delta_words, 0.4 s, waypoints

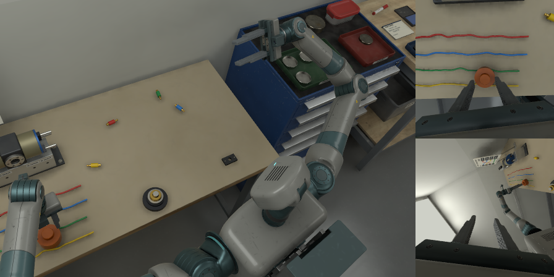R 222 833 888, -78 -7 -62, 30 83 -47, 54. L -320 1235 443, 0 100 0, 80 0 60, 60. Camera 1316, 13 82 56, 99 -15 0

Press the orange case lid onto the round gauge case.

R right 0 L down 32 away 1
